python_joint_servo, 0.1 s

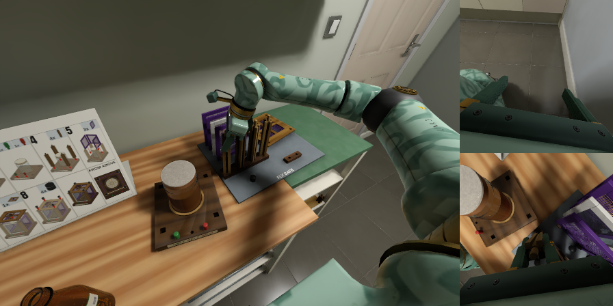R joints 90 52 -81 100 -115 88 -42, 531 -212 979, 15 31 -94, 90 -44 0, 26. L joints -5 26 -55 40 70 -64 17, -97 336 468, -71 -1 -71, 12 98 -13, 110. Torso joints 311. Base. Head -27 44. Camera 150 -37 1350, 64 -32 -70, -45 -89 0
right.servo_j([1.565, 0.905, -1.417, 1.748, -2.006, 1.533, -0.742])
right.gripper.move(0.026)
left.servo_j([-0.088, 0.446, -0.955, 0.701, 1.220, -1.112, 0.301])
left.gripper.move(0.110)
torso.move(0.311)
base.move(0.000, 0.000, 0.000)
head.move(-0.465, 0.773)

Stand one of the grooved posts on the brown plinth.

right.servo_j([1.564, 0.904, -1.417, 1.746, -2.004, 1.533, -0.743])
right.gripper.move(0.016)
